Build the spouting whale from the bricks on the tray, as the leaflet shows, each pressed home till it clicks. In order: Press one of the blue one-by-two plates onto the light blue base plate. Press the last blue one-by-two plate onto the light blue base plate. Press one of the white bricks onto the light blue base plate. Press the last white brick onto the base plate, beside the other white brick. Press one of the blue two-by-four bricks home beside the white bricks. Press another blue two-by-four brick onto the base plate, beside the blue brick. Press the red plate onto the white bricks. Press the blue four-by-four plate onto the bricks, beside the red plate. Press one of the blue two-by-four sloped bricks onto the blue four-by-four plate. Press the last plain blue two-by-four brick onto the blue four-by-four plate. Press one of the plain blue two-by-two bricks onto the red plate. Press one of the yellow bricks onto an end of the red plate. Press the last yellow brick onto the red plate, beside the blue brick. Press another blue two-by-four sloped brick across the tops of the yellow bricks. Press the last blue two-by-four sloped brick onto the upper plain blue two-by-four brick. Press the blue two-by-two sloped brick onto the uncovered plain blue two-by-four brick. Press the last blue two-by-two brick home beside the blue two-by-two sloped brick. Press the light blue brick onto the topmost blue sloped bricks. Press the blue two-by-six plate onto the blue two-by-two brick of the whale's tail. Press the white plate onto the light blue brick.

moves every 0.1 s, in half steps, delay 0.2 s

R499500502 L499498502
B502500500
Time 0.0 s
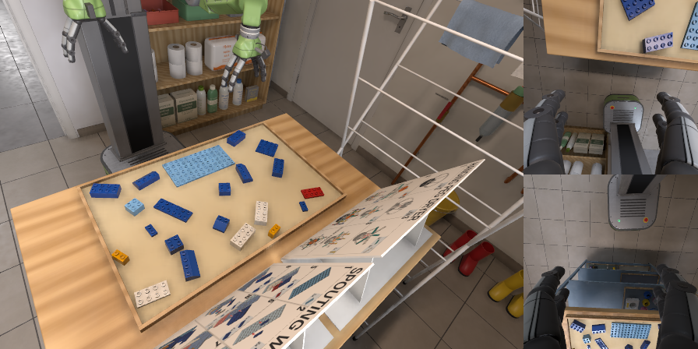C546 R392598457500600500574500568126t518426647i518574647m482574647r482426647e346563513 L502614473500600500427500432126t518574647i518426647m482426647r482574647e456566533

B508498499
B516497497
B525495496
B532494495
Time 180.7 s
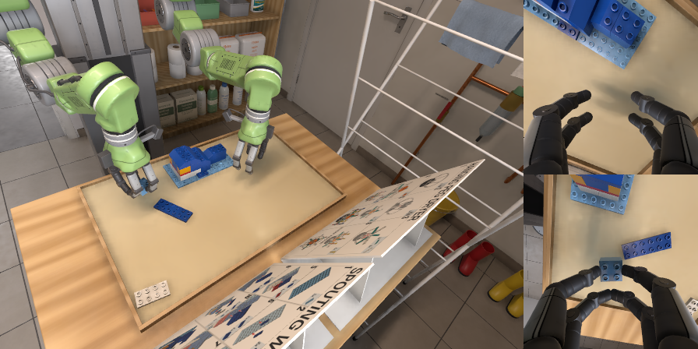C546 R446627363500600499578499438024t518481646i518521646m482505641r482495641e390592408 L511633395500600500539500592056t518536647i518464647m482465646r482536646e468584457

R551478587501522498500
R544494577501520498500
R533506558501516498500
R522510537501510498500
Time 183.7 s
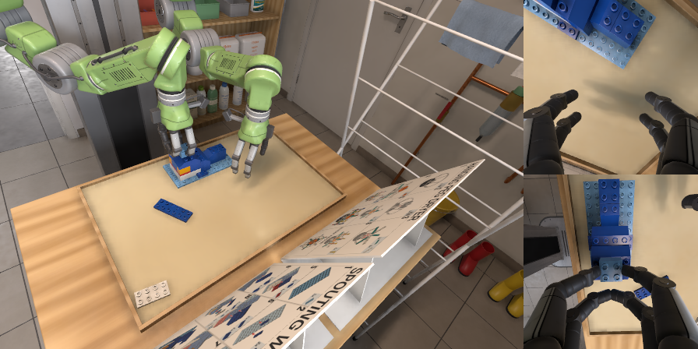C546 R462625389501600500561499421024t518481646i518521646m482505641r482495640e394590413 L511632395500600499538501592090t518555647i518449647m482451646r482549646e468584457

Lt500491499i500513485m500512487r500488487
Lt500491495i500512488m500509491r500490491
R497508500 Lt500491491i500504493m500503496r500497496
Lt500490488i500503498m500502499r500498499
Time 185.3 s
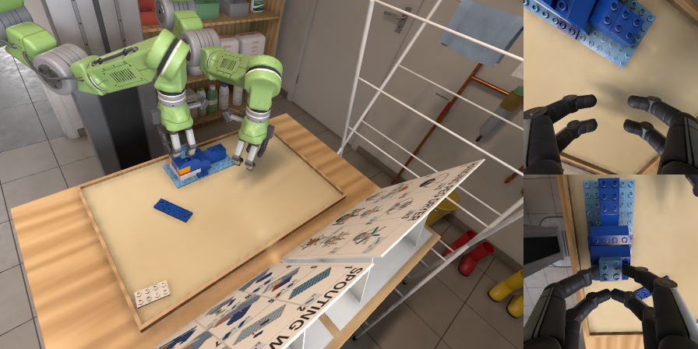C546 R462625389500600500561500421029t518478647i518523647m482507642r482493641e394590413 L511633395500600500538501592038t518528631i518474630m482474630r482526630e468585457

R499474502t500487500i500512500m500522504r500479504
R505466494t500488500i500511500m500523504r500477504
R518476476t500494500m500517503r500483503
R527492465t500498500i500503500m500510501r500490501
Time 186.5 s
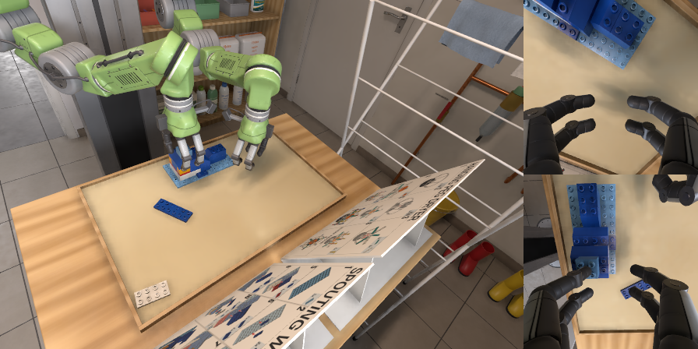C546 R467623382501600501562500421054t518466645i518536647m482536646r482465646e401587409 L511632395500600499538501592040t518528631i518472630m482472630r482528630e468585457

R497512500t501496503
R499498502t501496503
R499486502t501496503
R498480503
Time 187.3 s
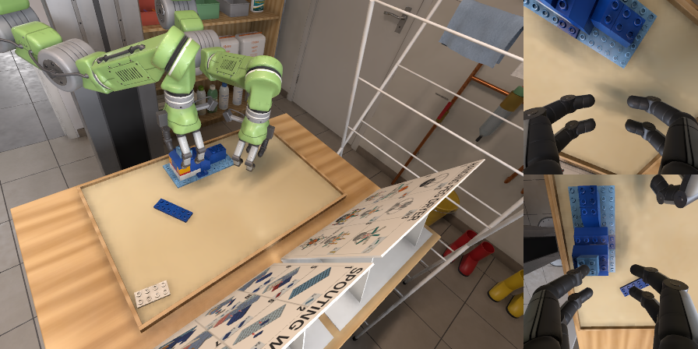C546 R468620382500600500562500421058t519462648i518536647m482536646r482464646e400585409 L511633395500600500538501592040t518528631i518472630m482472630r482528630e468585457

Rt500501499
hold
hold
R497498500
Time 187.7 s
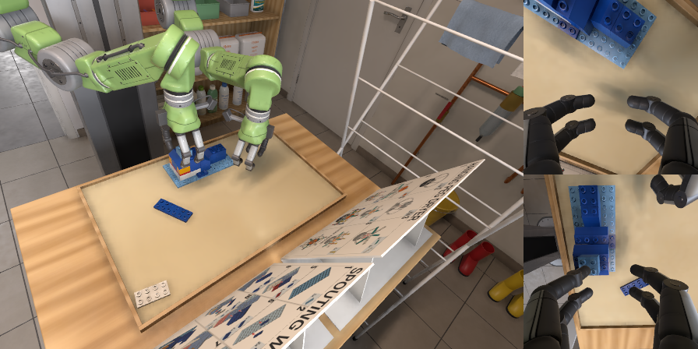C546 R468620382500600500562500421056t519464646i518536647m482536646r482464646e400585409 L511633395500600500538501592040t518528631i518472630m482472630r482528630e468585457

hold
hold
R497496490500490500500
R498494476500476500500
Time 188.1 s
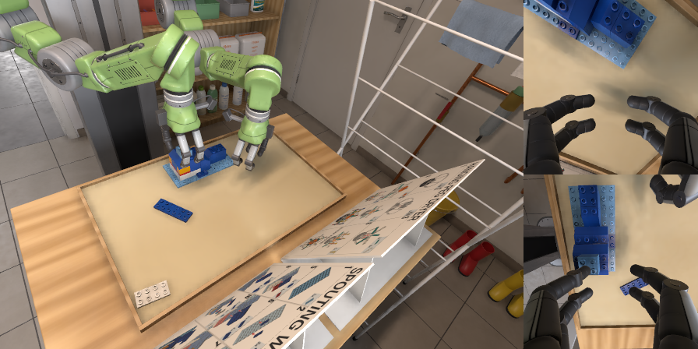C546 R467620382500600500561500421056t518464646i518536647m482536646r482464646e400585409 L511632395500600499538501592040t518528631i518472630m482472630r482528630e468585457

R498496453500452500500
R497500432500430500500
R496504414500412500500
R496508404500400500500 L497498500
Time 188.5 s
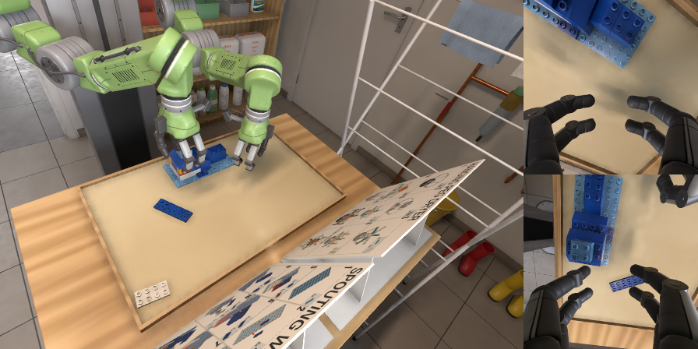C546 R467619372500600500584500446056t518464646i518536647m482536646r482464646e402582405 L511632395500600499538501592040t518528631i518472630m482472630r482528630e468585457

R495512398498394499500 L489496494
R495514398498392499500 L478494486
R495514398498392499500 L462498471
R495516398498392499500 L443502456
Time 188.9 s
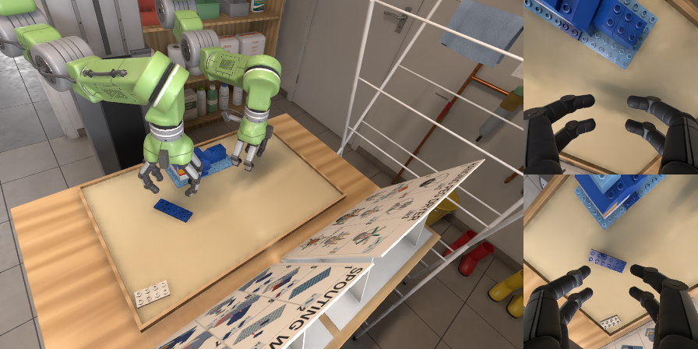C546 R467622351499600500598500520056t518464646i518536647m482536646r482464646e407577395 L509632393500600499538501592040t518528631i518472630m482472630r482528630e467585457

R495518398498392499500 L425506443
R495518398498394499500 L416506433
R495518398498394499500e512486464 L411510429e482498458
R495520398498394499500 L408512429
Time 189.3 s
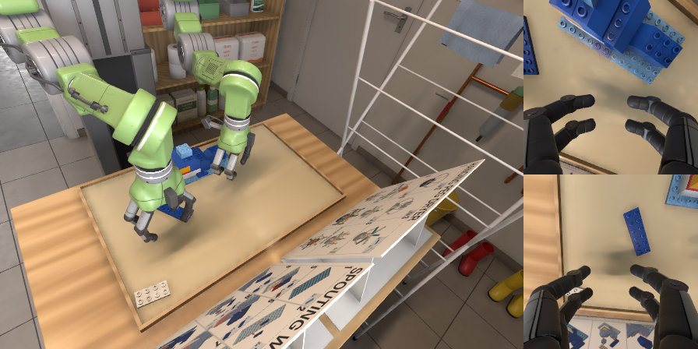C546 R466626328499600501554500584056t518464646i518536647m482536646r482464646e412571382 L495633381500600500538500592040t518528631i518472630m482472630r482528630e464586451

R498522408500404500500 L408514429
R499520423498418499500 L411516429
R497524448497440498500 L422518440
R497522468497464498500 L435516453
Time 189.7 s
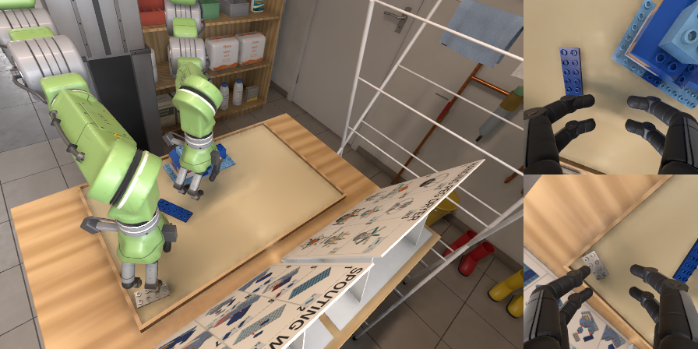C546 R465631308499600501486499599056t518464646i518536647m482536646r482464646e417564368 L475637365500600500538500592040t518528631i518472630m482472630r482528630e460586440

R499512489497482500500 L454514467
L472512481
R502498504498500499500 L489508494
hold
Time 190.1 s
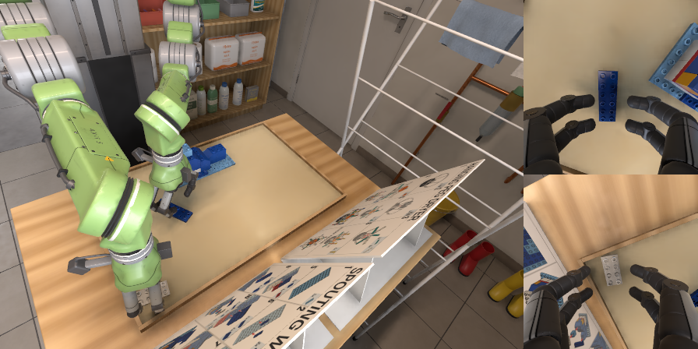C546 R465634303499600500468500595056t518464646i518536647m482536646r482464646e418563364 L465640357500600500538500592040t518528631i518472630m482472630r482528630e456586434

hold
hold
hold
hold
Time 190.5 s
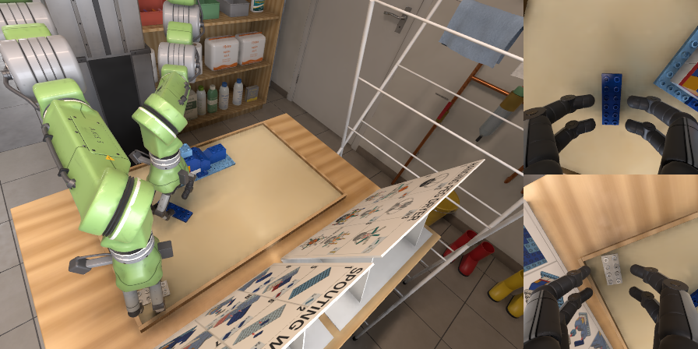C546 R465635303500600500469500595056t518464646i518536647m482536646r482464646e417563364 L464641357500600500538500592040t518528631i518472630m482472630r482528630e456587434

R498496506
hold
hold
hold
Rt500498501i500502500m500502501r500498501
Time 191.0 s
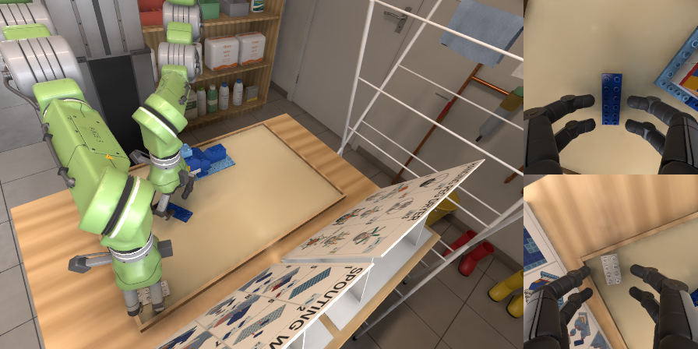C546 R465634304500600500469500595056t518464646i518536647m482536646r482464646e417563365 L465641357500600500538501592040t518528631i518472630m482472630r482528630e456587434

R499498504t500489503i500511502m500511503r500489503
Rt500476503i500524503m500525503r500476503
Rt500470500i500531500m500532500r500469500
Rt500476498i500527497m500527497r500473497
Rt500485497
Rt500492498
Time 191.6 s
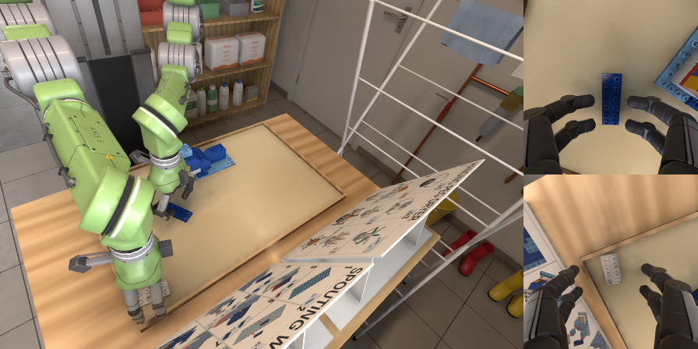C546 R465634304500600500469500595111t519436649i518563649m482564649r482437649e417563365 L465641357500600500538501592040t518528631i518472630m482472630r482528630e456587434

hold
Rt500500499
Rt500510500i500494500m500495500r500506500 L500508503
Rt500513500i500488500m500489500r500512500 L502528504
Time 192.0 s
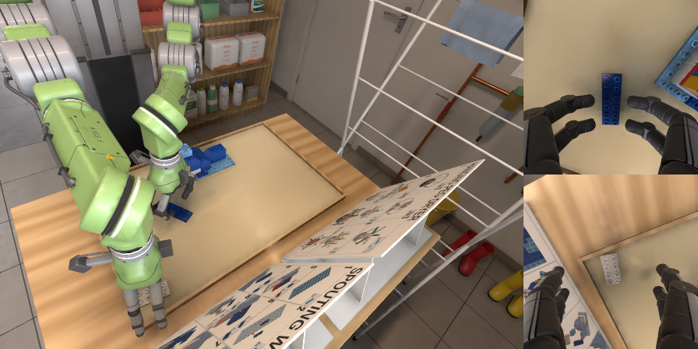C546 R465634304500600500469500595126t519425647i518574647m482574647r482426646e417563365 L465641357500600500538501592040t518528631i518472630m482472630r482528630e456587434

R500496503t500512500i500488500m500489500r500512500e502506497 L502536504e503508500
Rt500508500i500489500m500490500r500511500e502504497 L500532503e501512498
Rt500506500i500489500m500489500r500512500 L500520503
R498498503t500504500i500489500m500489500r500512500 L500508503
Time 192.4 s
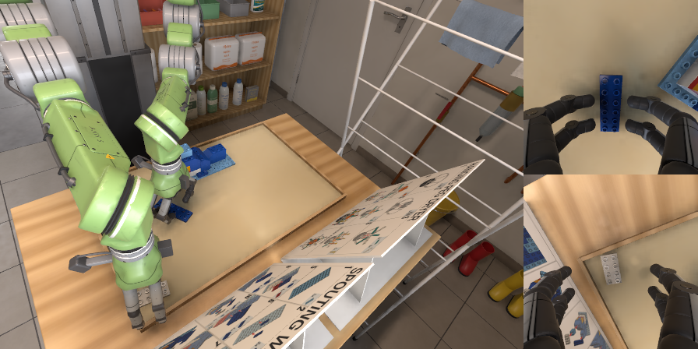C546 R465634304500600500469500595106t519439647i518561647m482563647r482439647e417564365 L465646357500600500539500592040t518528631i518472630m482472630r482528630e456589434

Rt500505500i500489500m500490500r500511500
Rt500506500i500496500m500496500r500505500
Rt500508500i500496500m500496500r500503500
Rt500503500i500499500m500500499
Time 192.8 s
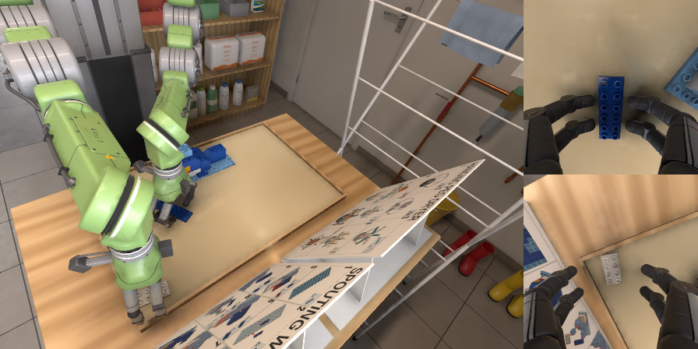C546 R465634304500600500469500595086t519446647i518549647m482550647r482452647e417564365 L465649357500600500538500592040t518528631i518472630m482472630r482528630e456590434

Rt500503500i500488499m500489499r500512499
Rt500514499i500472496m500472496r500527496
Rt500503500i500501500m500499500r500498500
L499500502t500494500i500505500m500505500r500495500
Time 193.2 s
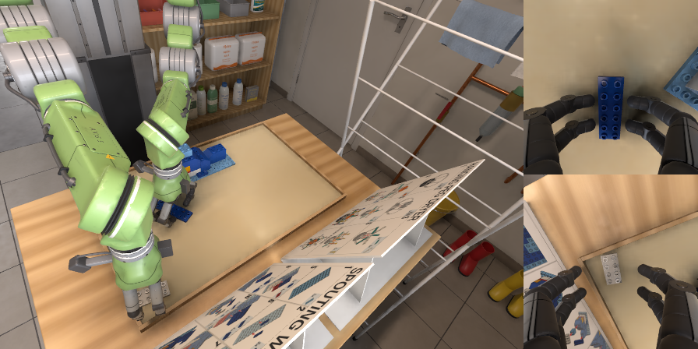C546 R465634304500600500469500595073t519452647i518541646m482544646r482459646e417564365 L465649357500600500538501592040t518528631i518472630m482472630r482528630e456590434

Rt500495500 Lt500489500i500511500m500511500r500489500
L500502503t500489500i500512500m500511500r500488500
L500500503t500492500i500510500m500510500r500490500
Lt500502498i500504498m500503498r500497498
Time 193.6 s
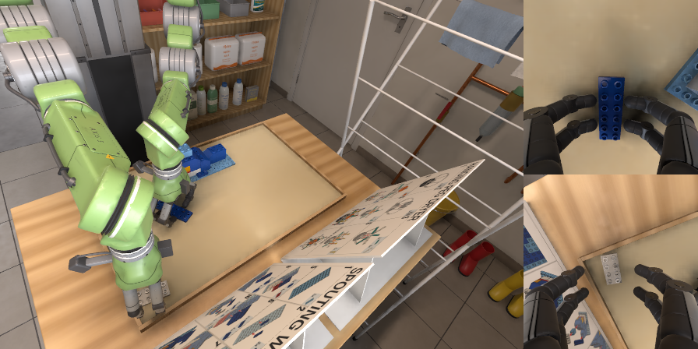C546 R465634304500600500469500595074t519454647i518545647m482545647r482455647e417564365 L465649357500600500538501592027t518521631i518478631m482478630r482522630e456590434

Lt500501497i500504497m500503497
hold
Lt500500499i500502498
Lm500502499
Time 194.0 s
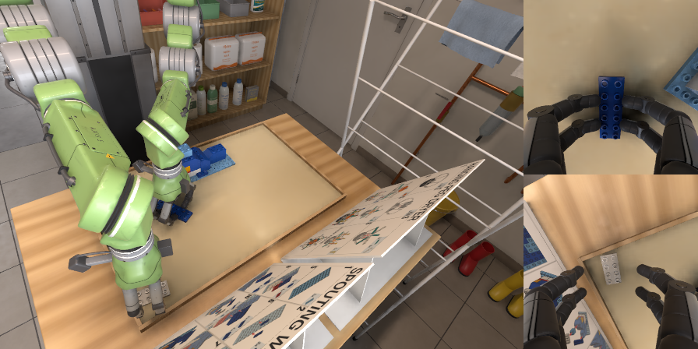C546 R465634304500600500469500595075t519454647i518546647m482546646r482454647e417564365 L465649357500600499538501592026t518522630i518480630m482480630r482521630e456590434

hold
L500500503
L500496503
L500478503
L500452503i500503499m500503499r500496499
L501436508500502500500i500504499m500504499r500495498
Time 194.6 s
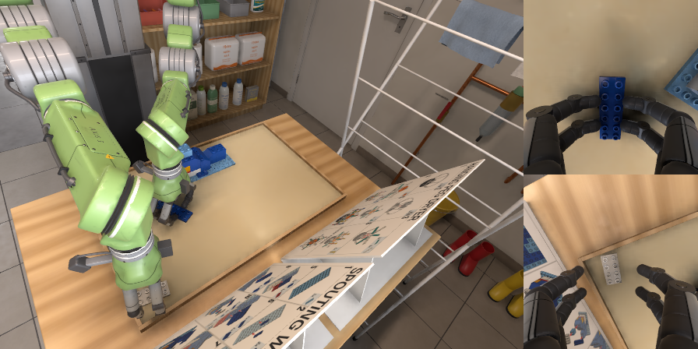C546 R465634304500600500469500595075t519454647i518546647m482546646r482454647e417564365 L465648357500600500539500592026t518522629i518480629m482479629r482521630e456589434

L505432516500504500500t500499499m500505498
L514434534500508500500t500498499i500505498m500506498r500493497
L524434554500514500500t500497499i500506498m500507497r500492497
L533438576501520498500i500507497r500491496
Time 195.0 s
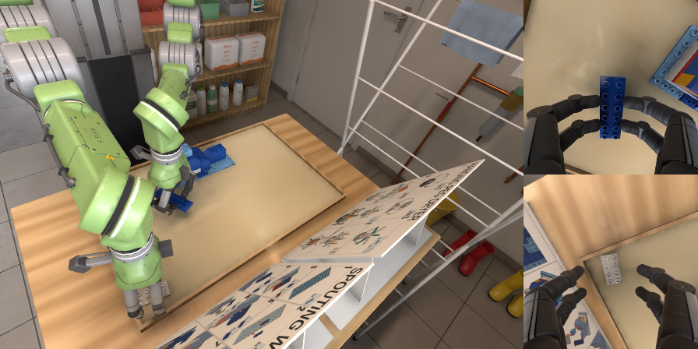C546 R465634304500600500469500595075t519454647i518546647m482546646r482454647e417564365 L466635359500600499541501591026t518522629i518480629m482480630r482521630e457585437

L538442592503526500500t500496498m500508496
L543458601503528500500i500508496m500509496r500490495
Re502496497 L546480604503528500500t500495498i500509496m500510496r500489495e501498577
L545504605503530500500i500510495m500511495r500488494
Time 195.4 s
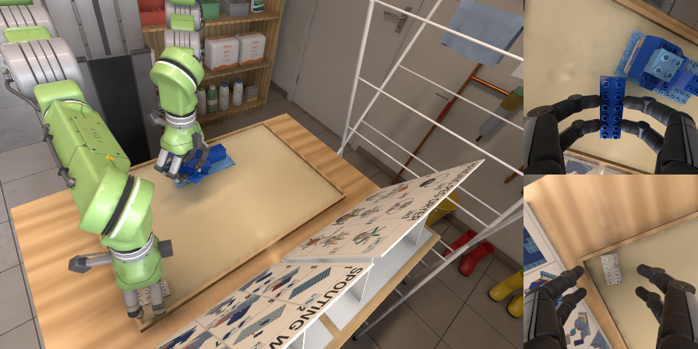C546 R465634304500600500469500595075t519454647i518546647m482546646r482454647e417564365 L473622375500600498555501584026t518522629i518480630m482480630r482521630e458580452

L545520603503530500500t500494498i500511495r500487494
L541532594503526500500t500493497m500512494r500486493
L537542584503522500500
L527548566503518500500
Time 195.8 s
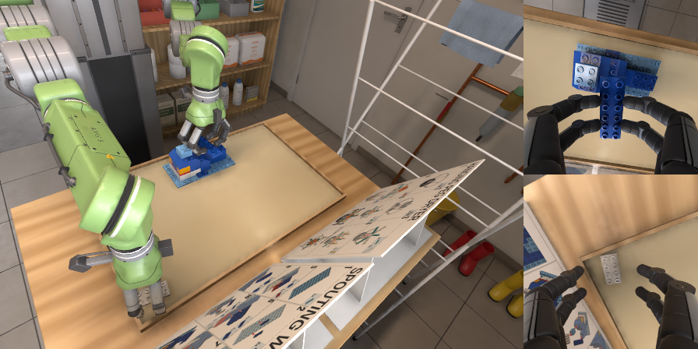C546 R465634304500600500469500595075t519454647i518546647m482546646r482454647e417564364 L483623397500600498571501570026t518522630i518480630m482480630r482521630e456583469

L517550543501512498500
L507538523501508498500
hold
L499502504
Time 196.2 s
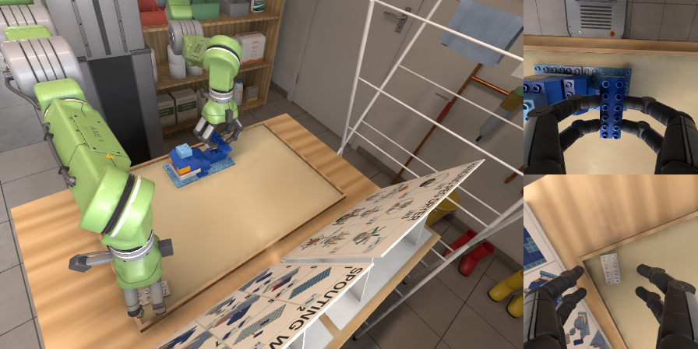C546 R465634304500600500469500595075t519454647i518546647m482546646r482454647e417564364 L488634409500600499579501562026t518522630i518480630m482480630r482521630e453588477

L499500502
hold
L499502502500498500500
L499504502500496500500
Re501496498 L499506502e501514498
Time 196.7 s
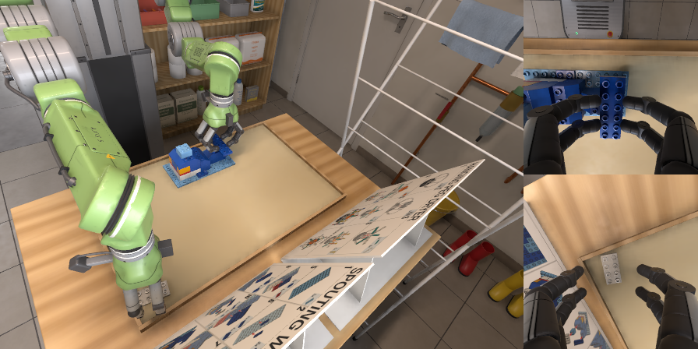C546 R465634304500600500469500595075t519454647i518546647m482546646r482454647e417564364 L488635410500600500579500561026t518522630i518480630m482480630r482521630e453588477

Re501494498 L499506502e502516497
L499508502
L497510500500498500500
L497516500
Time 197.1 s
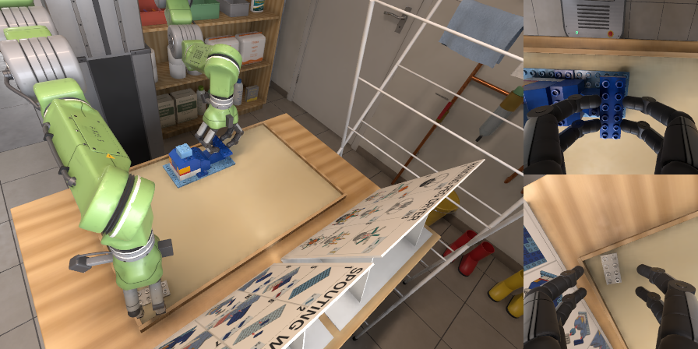C546 R465634304500600500469500595075t519454647i518546647m482546646r482454647e417563364 L488636410500600500578500562026t518522630i518480630m482480630r482521630e453590477

L498524503
L498530503
L498534503
L498536503
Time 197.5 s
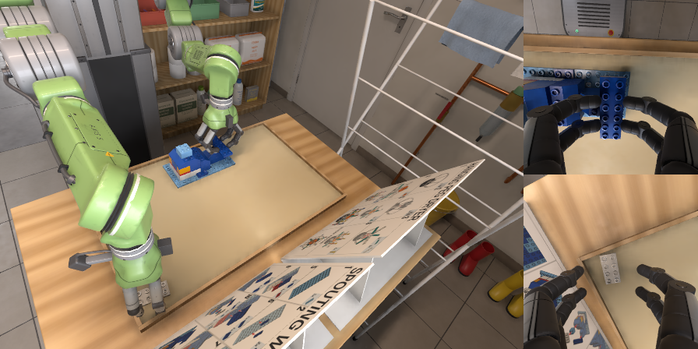C546 R465634304500600500469500595075t519454647i518546647m482546646r482454647e418563364 L488636409501600499578500563026t518522628i518480628m482480629r482522629e453591477

hold
L498526503
L498514503
L498508503
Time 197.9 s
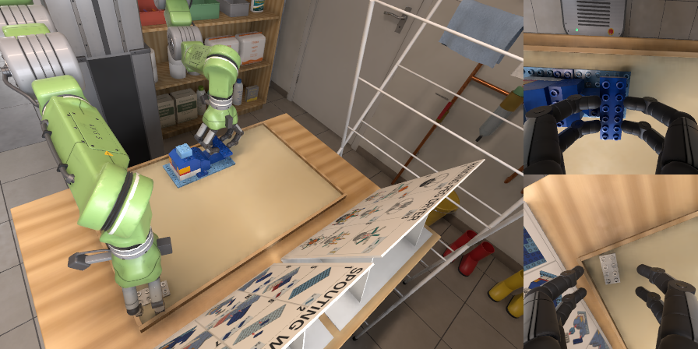C546 R465634304500600500469500595075t519454647i518546647m482546646r482454647e418563364 L488637409501600498578500563027t518523628i518480627m482480628r482522628e453591477

hold
hold
hold
hold
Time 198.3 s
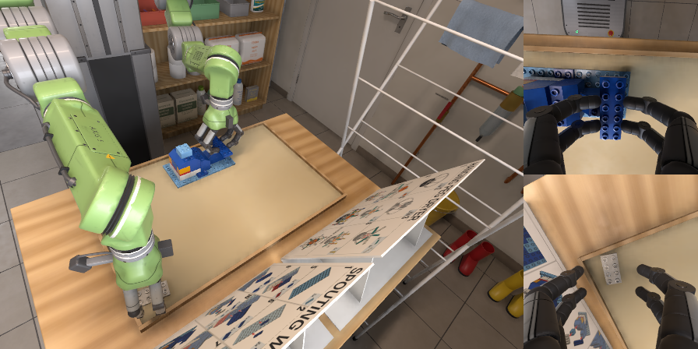C546 R465634304500600500469500595075t519454647i518546647m482546646r482454647e417563364 L488636409500600499578500563026t518522629i518480628m482480628r482522629e453591477

L496508505500502500500
L496506505
L495508504502502501500
L495510504
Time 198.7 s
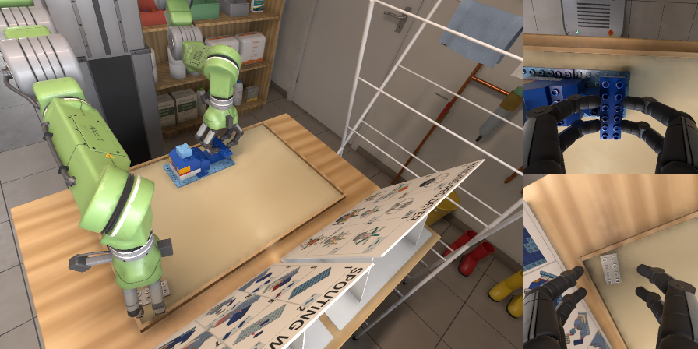C546 R465634304500600500469500595075t519454647i518546647m482546646r482454647e417563364 L488636409501600499578500562026t518522629i518480629m482480629r482521629e453591477

L495512504
hold
L496514502
hold
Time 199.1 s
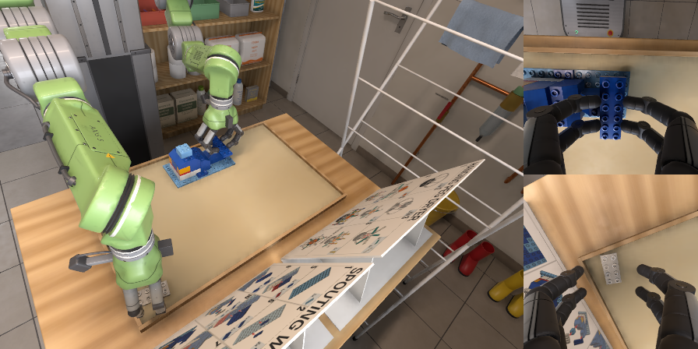C546 R465634304500600500469500595075t519454647i518546647m482546646r482454647e417563364 L488636409500600499579500562026t518522629i518480629m482480629r482522629e453591477

L498514503
hold
L498514506
L497514508
L495514506
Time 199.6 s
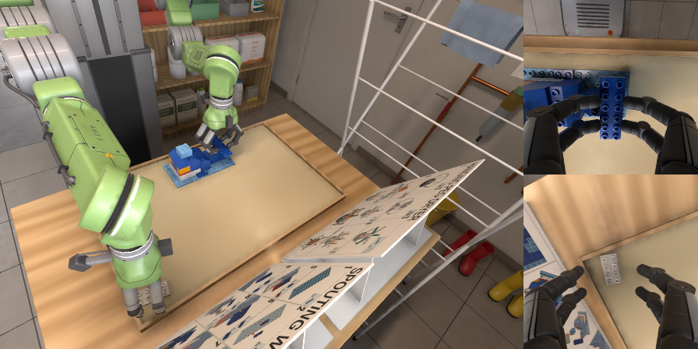C546 R465634304500600500469500595075t519454647i518546647m482546646r482454647e418563364 L488636409500600499579500562026t518522629i518480629m482480629r482522629e453591477

hold
L494518505
L496524505
L496534505
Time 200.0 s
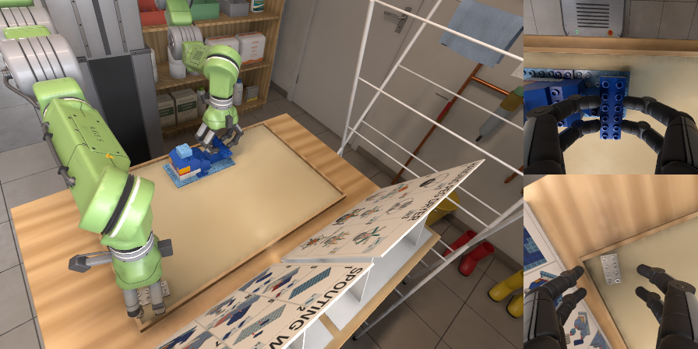C546 R465634304500600500469500595075t519454647i518546647m482546646r482454647e417563364 L488636409501600499579500562026t518522629i518480628m482480629r482522629e453591477

L496542505
L496548505
L496554505t500493499r500486496
hold
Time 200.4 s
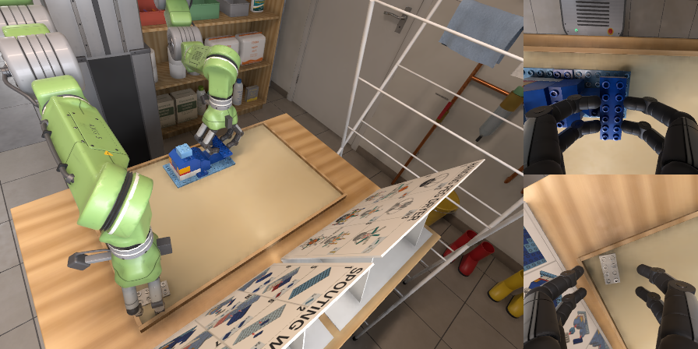C546 R465633305500600500469500595075t519454647i518546647m482546646r482454647e418563364 L488637409501600498579500562027t518523628i518480627m482480627r482523627e453592477

L499536504
L499522504
L499506504
L499504504
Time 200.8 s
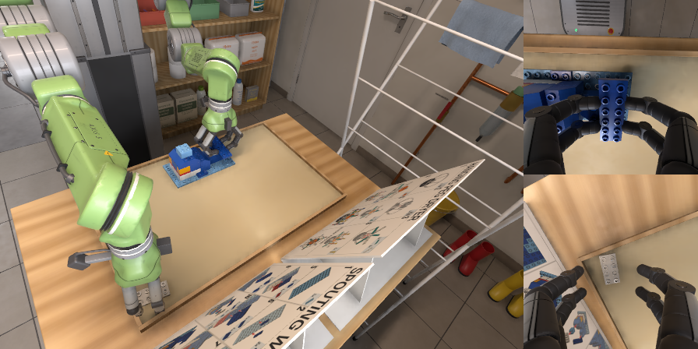C546 R465634304500600500469500595075t519454647i518546647m482546646r482454647e418563364 L488639409501600498579500562026t518522627i518481626m482480627r482522628e453592477

hold
hold
hold
L498502503
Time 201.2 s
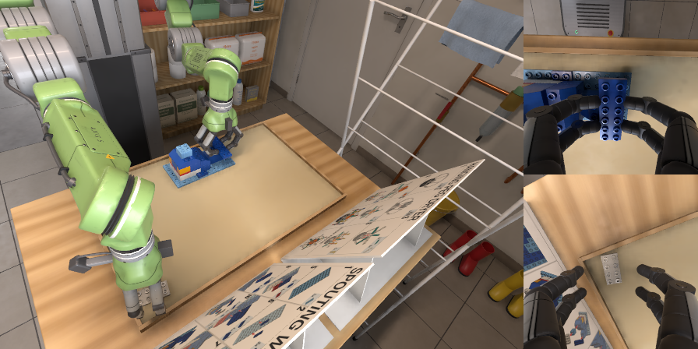C546 R465634304500600500469500595075t519454647i518546647m482546646r482454647e417563364 L488638409500600499579500562026t518522629i518480628m482480628r482522629e453592477

L498498503
L498494503i500512494
L498492503
L498492503
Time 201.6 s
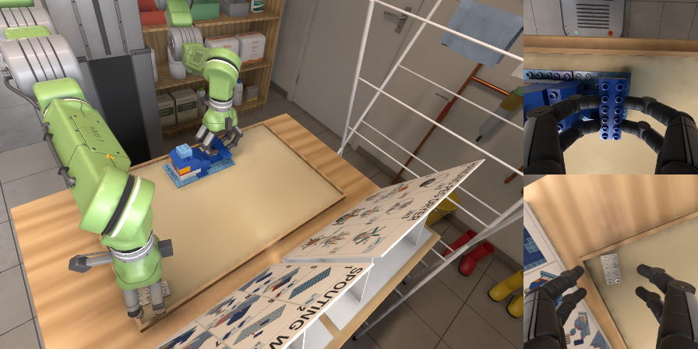C546 R465634304500600500469500595075t519454647i518546647m482546646r482454647e417563364 L488638409500600500579500562026t518522629i518480629m482480629r482522630e453591477

hold
hold
hold
hold
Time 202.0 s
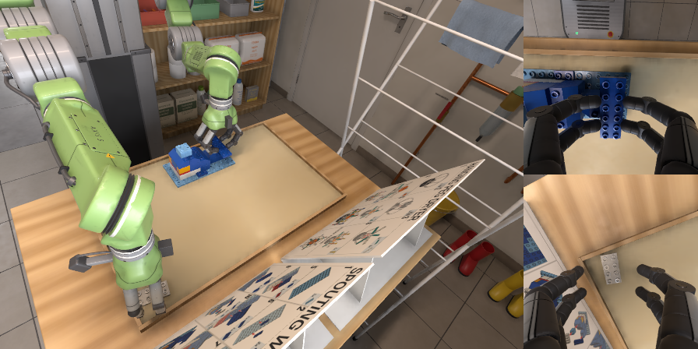C546 R465634304500600500469500595075t519454647i518546647m482546646r482454647e417563364 L488637410500600500579500562026t518522629i518480629m482480629r482522630e453591477

hold
L500500500
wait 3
L499496502
L499492502
hold
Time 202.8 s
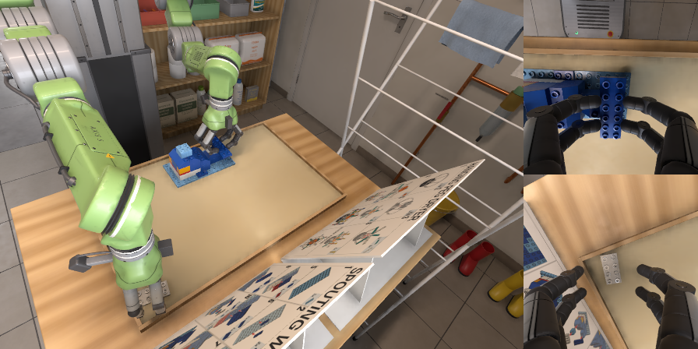C546 R465634304500600500469500595075t519454647i518546647m482546646r482454647e417563364 L488637409500600500579500562026t518522629i518480629m482480629r482522630e453591477

L499500502
L496504502
hold
L500500500r500486492
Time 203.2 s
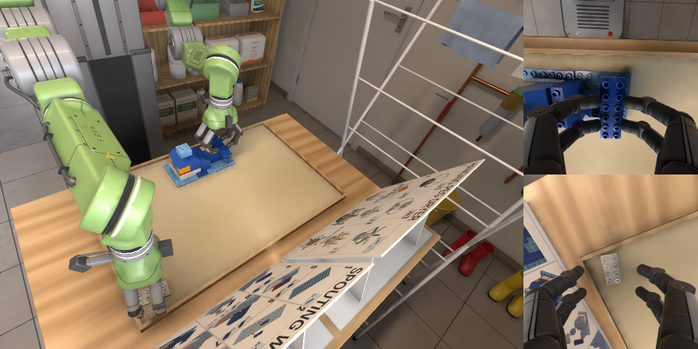C546 R465634304500600500469500595075t519454647i518546647m482546646r482454647e417563364 L488637409500600500579500562026t518522630i518481629m482480629r482522630e453591477

hold
L502498501
L502498504
L499498504
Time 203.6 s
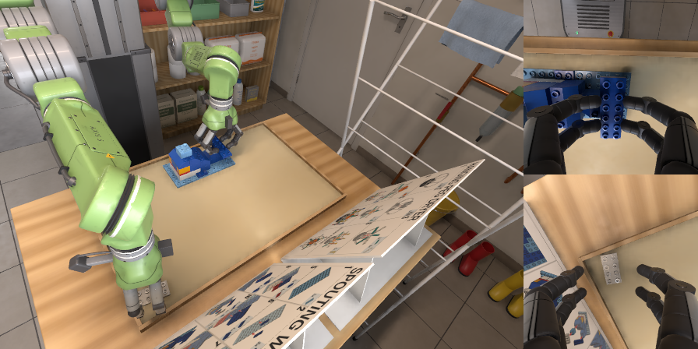C546 R465634304500600500469500595075t519454647i518546647m482546646r482454647e417563364 L488637409500600500579500562026t518522630i518481629m482480629r482522630e453591477

L496500505
hold
L496500502
L497502500
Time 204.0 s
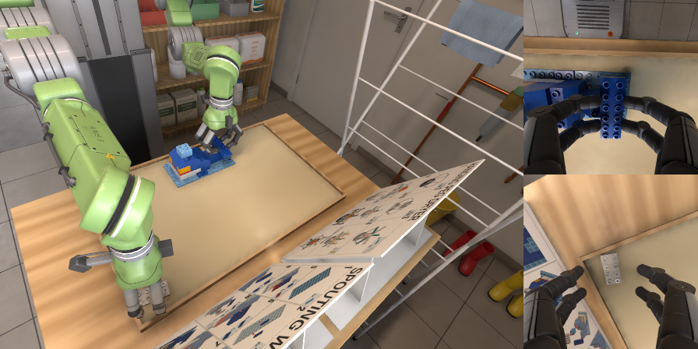C546 R465634304500600500469500595075t519454647i518546647m482546646r482454647e417563364 L488637410500600500578500562026t518522630i518481629m482480629r482522630e453591477

L500508500
L500518500
L500526500
L499530502i500511495r500486494
L499534502
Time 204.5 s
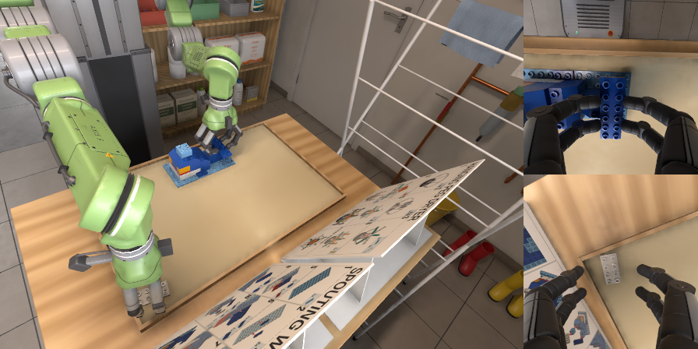C546 R465634304500600500469500595075t519454647i518546647m482546646r482454647e417563364 L488638410501600499578500562026t518523629i518480628m482480628r482522629e453592477

L499534502
hold
L500516503
L500500503
